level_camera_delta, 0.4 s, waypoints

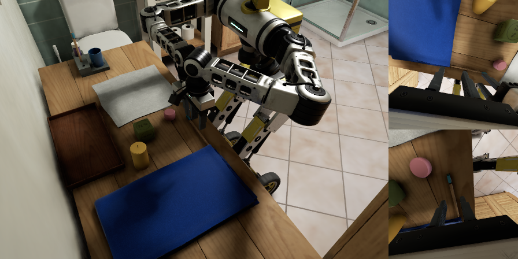R -13 715 770, 8 99 -14, 87 0 49, 32. L 6 636 637, 0 100 0, -48 0 88, 40. Base. Camera 794, -1 73 69, 100 1 0

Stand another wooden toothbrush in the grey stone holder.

R526541446466503482500
